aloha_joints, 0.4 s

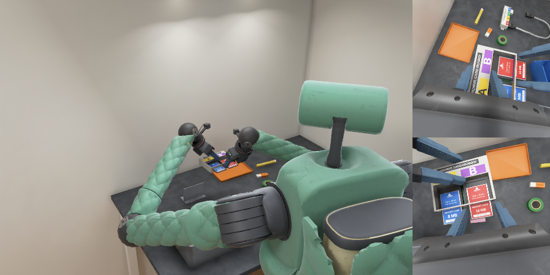R joints 54 27 -57 115 39 -95 -130, 767 -2 211, 49 15 -86, 27 -96 -1, 60. L joints 51 31 -44 97 -104 78 -28, 856 58 214, 16 -62 -77, -97 -26 0, 39. Torso joints 713. Base. Camera -660 577 1150, 84 -27 -46, -31 -95 -2
[0.895, 0.534, -0.771, 1.685, -1.820, 1.360, -0.485, 0.36, 0.939, 0.478, -0.998, 2.001, 0.679, -1.655, -2.268, 0.55, 0.713, 0.000, 0.000, 0.000]

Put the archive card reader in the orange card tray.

[0.895, 0.533, -0.770, 1.682, -1.819, 1.357, -0.486, 0.27, 0.934, 0.491, -0.993, 2.034, 0.691, -1.670, -2.260, 0.62, 0.713, 0.000, 0.000, 0.000]
